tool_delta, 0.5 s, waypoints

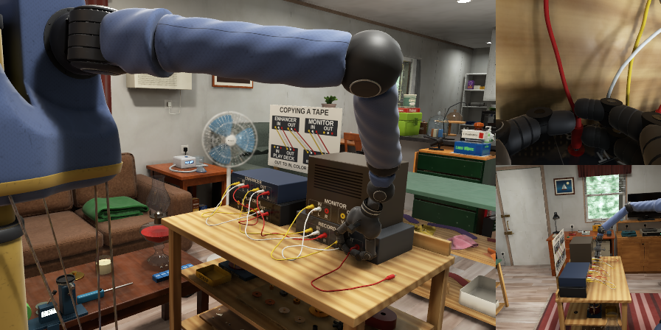R 347 493 1191, -17 90 40, -60 -42 68, 0, tips 0 -14 158, 15 4 159, -15 13 159. Base. Camera 1319, 1 18 98, 100 -3 0

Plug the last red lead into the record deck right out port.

R486501500500500500499t500511493i500491495m500490495
